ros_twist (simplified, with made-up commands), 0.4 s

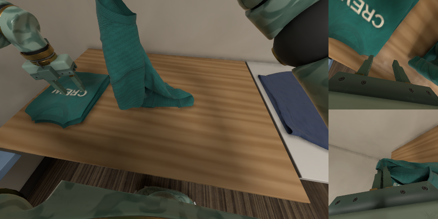R 577 223 437, 63 69 -35, 26 -62 -74, 3. L 444 401 146, 0 0 -100, 39 -92 0, 54. Base. Head 9 54. Camera 189 11 448, 58 9 -81, 15 -99 0

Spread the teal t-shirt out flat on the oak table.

right_twist: {linear: {x: 0.100, y: 0.015, z: 0.021}, angular: {x: 0.22, y: 0.13, z: -0.18}}
right_gripper: {position: 0.003}
left_twist: {linear: {x: 0.000, y: 0.000, z: 0.000}, angular: {x: 0.00, y: 0.00, z: 0.00}}
left_gripper: {position: 0.054}
cmd_vel: {linear: {x: 0.000, y: 0.000}, angular: {z: 0.000}}
head: {pan: 0.00, tilt: 0.00}
